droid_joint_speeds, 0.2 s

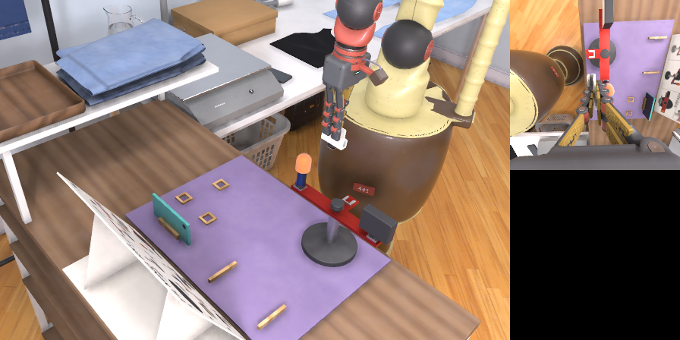R joints 10 -16 29 115 -1 53 103, 407 -69 1120, 0 -2 -100, 93 -37 0, 3. Torso joints 259. Camera 1341 134 1741, -72 -30 -62, -42 91 5

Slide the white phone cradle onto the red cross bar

[-0.49, 0.03, 0.11, 0.07, 0.00, -0.21, 0.49, 1.00, 0.000]
